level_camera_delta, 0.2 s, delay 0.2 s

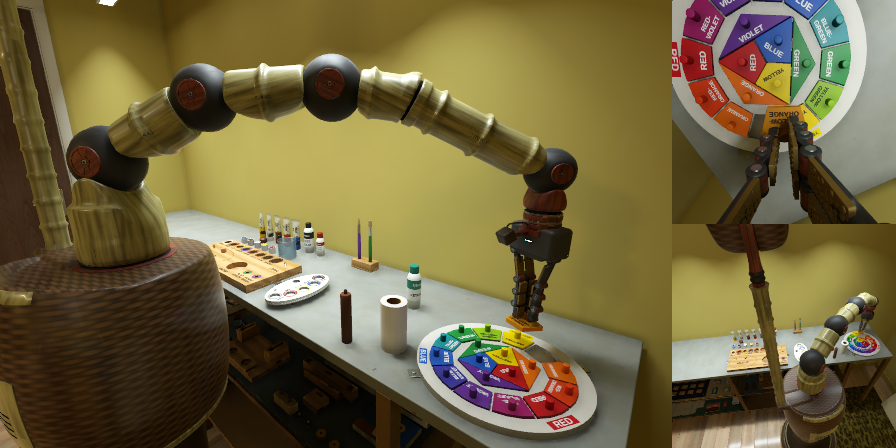R 375 343 598, -2 100 1, -33 -2 94, 9. Base. Camera 446, -1 25 97, 100 3 0

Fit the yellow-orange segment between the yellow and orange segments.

R532551479499508498491 B500500500
